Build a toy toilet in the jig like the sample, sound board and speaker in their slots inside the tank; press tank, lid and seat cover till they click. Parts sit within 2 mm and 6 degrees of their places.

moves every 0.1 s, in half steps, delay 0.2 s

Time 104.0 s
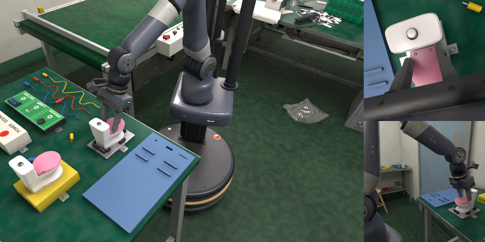C544 R446659402478592467417500555042e507556470

R505468507500500500540
R512448517500500500540
R523436536500498500536
R532432550
R530442546
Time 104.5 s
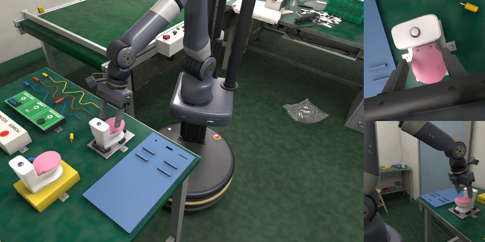C544 R447653404479592468417500555063e511555473

R523458533
R512478517
R503494505
hold
hold
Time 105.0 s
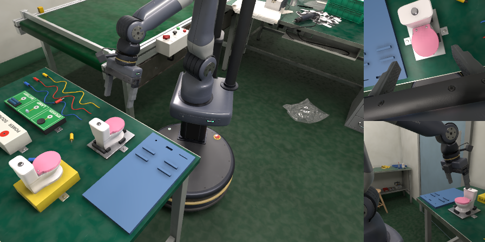C544 R454639414479592468416500555090e523553485

hold
hold
R498500499
hold
hold
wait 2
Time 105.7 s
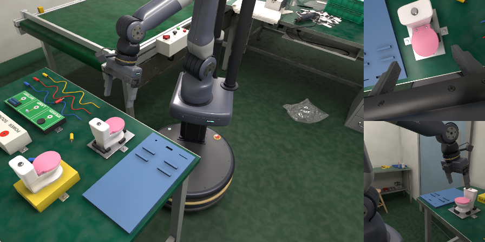C544 R453640414479592468416500555090e523553485

hold
hold
hold
hold
hold
